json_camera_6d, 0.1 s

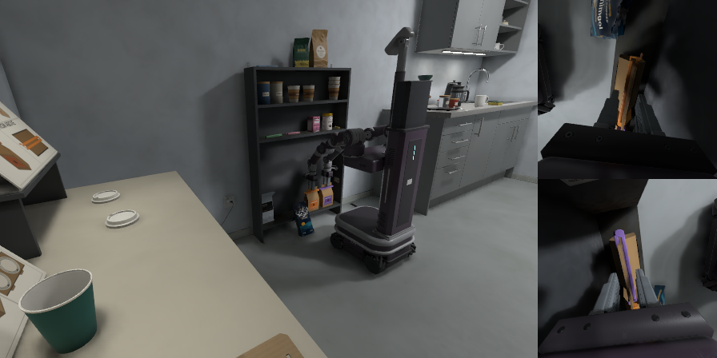R 503 44 2234, 3 94 34, 51 28 -82, 30. L 360 76 2157, 3 94 34, -49 -28 82, 30. Base. Camera 1127, -3 -94 -33
{"right": {"position": [0.503, 0.044, 2.234], "rotation": [0.862, -0.191, 0.469, 0.506, 0.277, -0.817], "gripper": 0.030}, "left": {"position": [0.360, 0.076, 2.157], "rotation": [-0.869, 0.192, -0.457, -0.495, -0.277, 0.824], "gripper": 0.030}, "base": [0.000, 0.000, 0.000]}

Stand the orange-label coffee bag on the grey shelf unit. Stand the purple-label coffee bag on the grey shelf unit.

{"right": {"position": [0.509, 0.025, 2.216], "rotation": [0.862, -0.192, 0.469, 0.506, 0.276, -0.817], "gripper": 0.030}, "left": {"position": [0.366, 0.057, 2.140], "rotation": [-0.869, 0.192, -0.457, -0.495, -0.277, 0.824], "gripper": 0.030}, "base": [0.000, 0.000, 0.000]}
